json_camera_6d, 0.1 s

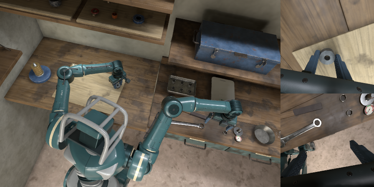R 427 174 1130, -8 51 86, 94 33 -11, 110. L -156 -57 1405, -9 51 86, -76 52 -39, 37. Base. Camera 2096, 8 -51 -86
{"right": {"position": [0.427, 0.174, 1.130], "rotation": [0.338, -0.795, 0.503, 0.938, 0.329, -0.109], "gripper": 0.110}, "left": {"position": [-0.156, -0.057, 1.405], "rotation": [0.643, 0.686, -0.340, -0.761, 0.521, -0.388], "gripper": 0.037}, "base": [0.000, 0.000, 0.000]}

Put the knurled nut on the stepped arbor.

{"right": {"position": [0.427, 0.174, 1.130], "rotation": [0.338, -0.795, 0.504, 0.938, 0.329, -0.109], "gripper": 0.110}, "left": {"position": [-0.156, -0.060, 1.401], "rotation": [0.643, 0.687, -0.339, -0.761, 0.521, -0.387], "gripper": 0.027}, "base": [0.000, 0.000, 0.000]}
